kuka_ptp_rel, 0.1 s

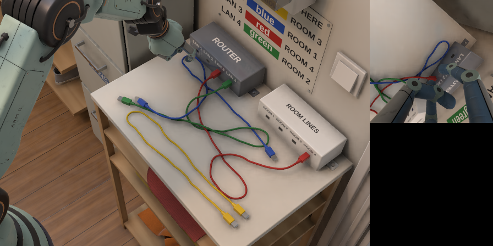R joints -33 36 93 -29 25 44, 543 321 95, 40 9 -91, 89 20 41, 33, tips 0 28 103, 19 12 147, -20 11 147. Torso joints 290. Base. Camera 156 -559 1149, 24 53 -82, 91 -42 0

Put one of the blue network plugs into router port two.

PTP_REL {A1 1.38, A2 1.82, A3 -1.85, A4 1.31, A5 -0.47, A6 -2.39}
GRIP(32.9)
